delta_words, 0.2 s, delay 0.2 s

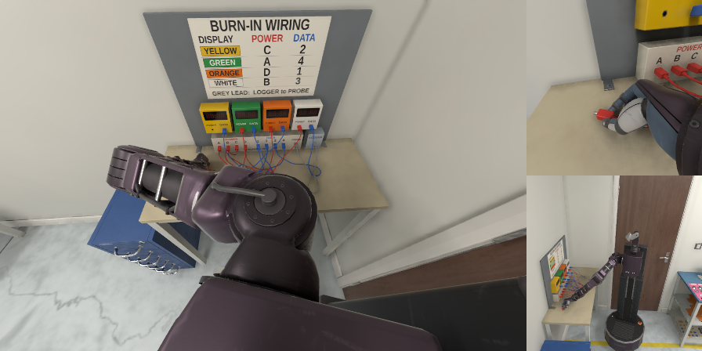R -315 598 532, -64 72 29, 41 0 91, 4, tips 14 26 105, 14 49 106, 5 37 60, -8 33 53, -18 33 48. Base. Head -78 52. Camera 609, 0 79 61, 100 0 0

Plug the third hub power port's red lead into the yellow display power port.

R up 14 tipaway 0 close 4t500514496i501487495m500500496r500500497l501500497 B500500500
